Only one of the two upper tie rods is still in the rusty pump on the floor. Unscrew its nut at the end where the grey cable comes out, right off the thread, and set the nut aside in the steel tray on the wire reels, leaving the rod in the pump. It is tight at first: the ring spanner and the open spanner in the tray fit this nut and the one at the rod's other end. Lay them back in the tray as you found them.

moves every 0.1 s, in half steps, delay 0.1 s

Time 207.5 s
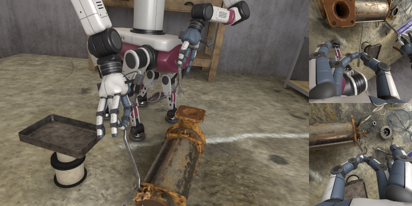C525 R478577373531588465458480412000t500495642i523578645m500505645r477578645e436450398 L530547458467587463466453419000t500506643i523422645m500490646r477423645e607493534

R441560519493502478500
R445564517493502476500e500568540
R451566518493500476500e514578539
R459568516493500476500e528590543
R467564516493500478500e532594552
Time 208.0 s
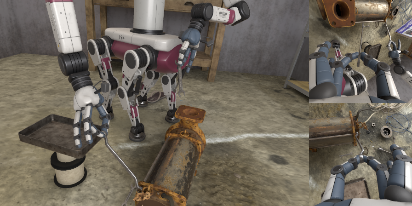C525 R462590379549577459453483413000t500495642i523578645m500505645r477578645e434466408 L530547458467587463466453419000t500506643i523422645m500490646r477423645e607493534

R481536511
R496506506500500498500
R516476493505500512500
R535454486509500522500
R551444480511500525500
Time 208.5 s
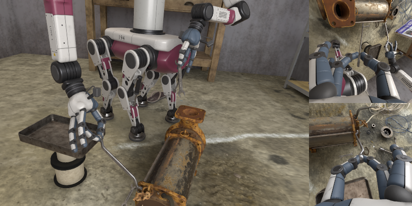C525 R462590379550576458453483413000t500495643i523578645m500505645r477578645e435469410 L530547458468587463466453419000t500506643i523422645m500490646r477423645e607493534

R557446479511500525500
R563450479509498524500
R567456479509498524500
R567462477509500522500
R569466475511500523500
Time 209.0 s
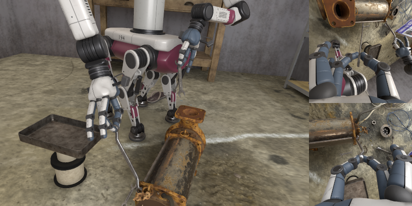C525 R476578374531589465457480412000t500495643i523578645m500505646r477578645e434451399 L530547458468587463466453419000t500506643i523422645m500490646r477423645e607493534

R575472473511500525500
R583478470511498527500
R590486468513498531500
R600494461512500535500
R604502459512500535500
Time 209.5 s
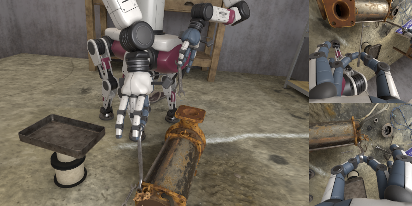C525 R500572366505597476463479410000t500495643i523578645m500505645r477578645e461445384 L530547458468587463466453419000t500506643i523422645m500490646r477423645e607493534

R592510462511500531500
R567514473509500522500
R535518488
R498514500498500500500
R457504512495500488500
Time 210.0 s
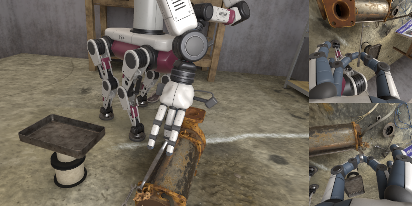C525 R514574360489598482466479408000t500495643i523578645m500505645r477578645e485447383 L530547458467587463466453419000t500506643i523422645m500490646r477423645e607493533

R425500523491500476500
R400504535490500467500
R392514541490500465500
R394526537490500465500
R400534531489500469500
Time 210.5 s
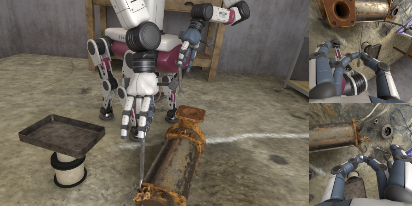C525 R493572368515595472461479410000t500495642i523578645m500505645r477578645e451445388 L530547458467587463466453419000t500506643i523422645m500490646r477423645e607493534

R411542528491500474500
R427548523493500476500
R435550521493500476500
R439556519493500476500
R443562517493500476500
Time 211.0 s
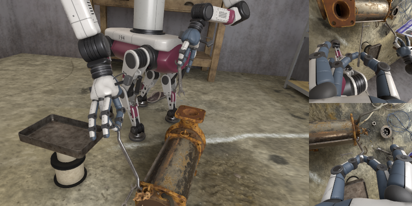C525 R475579375535587464457481412000t500495642i523578645m500505645r477578645e435451399 L530547458467587463466453419000t500506643i523422645m500490646r477423645e607493534

R449564518493500476500e506572540
R457568518493500476500e522584541
R463568516491500476500
R479554513495500482500
R498530506
